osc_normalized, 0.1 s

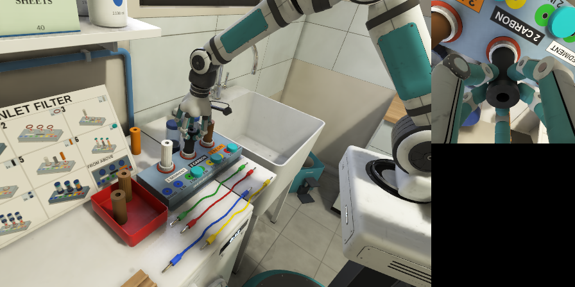R 628 -82 136, 8 0 -100, 68 73 6, 28, tips 0 -22 145, 20 -7 145, 13 17 145, -13 17 145, -21 -7 145. Base. Camera 350 576 599, 23 -79 -57, -92 -36 14

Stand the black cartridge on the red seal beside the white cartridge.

[-0.002, 0.001, -0.005, 0.000, 0.000, 0.000, 0.84, 0.000, 0.000, 0.000, 0.000, 0.000, 0.000, 0.000, 0.000, 0.000, 0.000, 0.000, 0.000, 0.000, 0.000, 0.000, 0.000, 0.000, 0.000]
